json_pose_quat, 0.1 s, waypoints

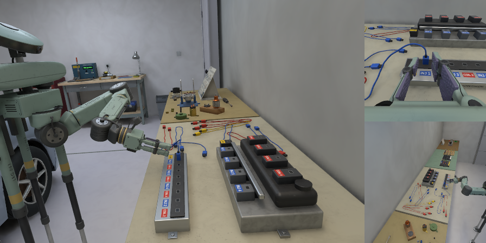R 742 12 100, 88 29 -38, 32 -95 1, 31. Base. Camera 1068 -760 447, -29 91 -29, 96 28 -8
{"arm": {"position": [0.742, 0.012, 0.100], "rotation": [0.087, -0.818, -0.136, -0.551], "gripper": 0.031}, "base": [0.000, 0.000, 0.000]}

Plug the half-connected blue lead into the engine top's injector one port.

{"arm": {"position": [0.726, 0.006, 0.150], "rotation": [0.089, -0.872, -0.180, -0.446]}}
